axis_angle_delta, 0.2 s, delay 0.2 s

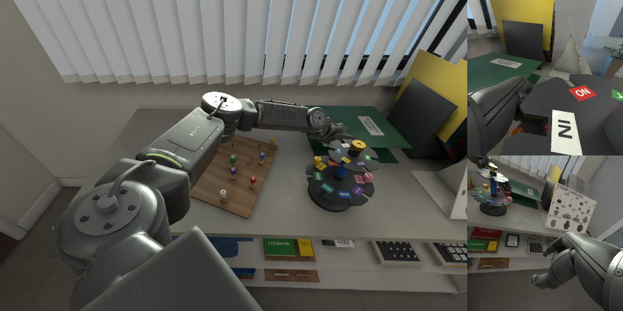R 423 -300 203, -7 26 -96, 97 25 0, 26, tips 13 13 104, 13 66 106, 5 37 62, -8 34 56, -18 33 50. L 675 132 105, -9 -71 -70, -99 12 1, 8, tips 13 -25 105, 13 -54 106, 5 -37 56, -8 -35 50, -18 -34 45. Base. Head 49 45. Camera 107 61 554, 46 54 -70, 76 -65 0

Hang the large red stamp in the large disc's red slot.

right position: 0.0 0.0 0.0; rotation: -0.98 -0.18 -0.03 0.1; gripper: 2.5; thumb: 0.0 0.0 0.0; middle: 0.0 0.0 0.0; ring: 0.0 0.0 0.0; little: 0.0 0.0 0.0
left position: -0.1 0.0 -0.2; rotation: -0.22 0.66 -0.72 0.2; gripper: 0.0; thumb: 0.1 -0.8 -0.2; index: 0.1 0.8 -0.2; middle: 0.0 0.0 0.0; ring: 0.0 0.0 0.0; little: 0.0 0.0 0.0
base: 0.0 0.0 0.0
head: -0.1 0.0
